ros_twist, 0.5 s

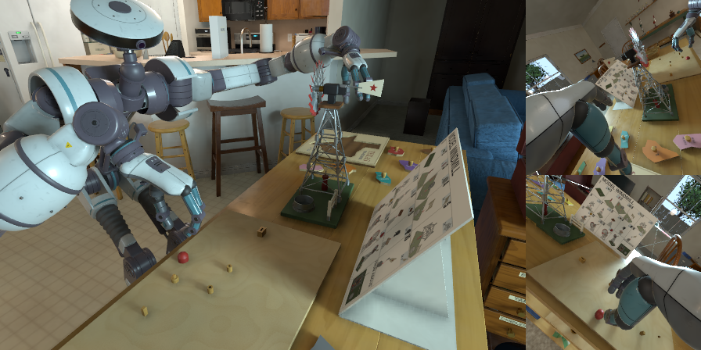R 619 -214 106, 3 1 -100, 94 33 3, 35, tips 21 30 153, 34 86 154, 9 86 155. L 686 528 256, 20 -21 -96, -68 67 -29, 119, tips 21 14 152, 30 -130 154, 6 -130 154. Camera 1108 -537 491, -56 71 -44, 79 61 -2

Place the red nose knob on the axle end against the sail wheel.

right_twist: {linear: {x: -0.001, y: -0.007, z: -0.069}, angular: {x: -0.01, y: 0.02, z: -0.01}}
right_gripper: {position: 0.036}
right_thumb: {thumb_x: 0.000, thumb_y: 0.000, thumb_z: 0.000}
right_index: {index_x: 0.000, index_y: 0.000, index_z: 0.000}
right_middle: {middle_x: 0.000, middle_y: 0.000, middle_z: 0.000}
left_twist: {linear: {x: 0.000, y: 0.000, z: 0.000}, angular: {x: 0.00, y: 0.00, z: 0.00}}
left_gripper: {position: 0.119}
left_thumb: {thumb_x: 0.000, thumb_y: 0.000, thumb_z: 0.000}
left_index: {index_x: 0.000, index_y: 0.000, index_z: 0.000}
left_middle: {middle_x: 0.000, middle_y: 0.000, middle_z: 0.000}
